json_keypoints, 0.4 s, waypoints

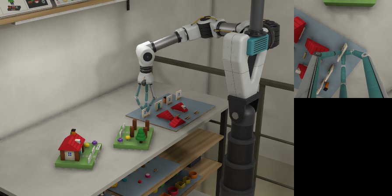R 562 15 52, 0 0 -100, 100 8 0, 2, tips 0 -11 199, 6 4 199, -4 4 199. Base. Camera -922 1676 1001, 62 -69 -37, -75 -66 0
{"arm": {"points": [561.4, 14.7, 172.0, 550.5, 14.2, 52.0, 572.6, 16.1, 52.0], "thumb": [0.0, -10.6, 199.0], "index": [5.6, 3.7, 198.9], "middle": [-3.5, 3.7, 198.7]}, "base": [0.0, 0.0, 0.000]}

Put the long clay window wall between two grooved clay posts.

{"arm": {"points": [560.5, 16.1, 192.0, 547.6, 15.7, 72.0, 573.4, 17.4, 72.0], "thumb": [0.0, 3.6, 193.4], "index": [-9.1, -5.5, 191.8], "middle": [10.7, -6.2, 191.6]}, "base": [0.0, 0.1, 0.000]}
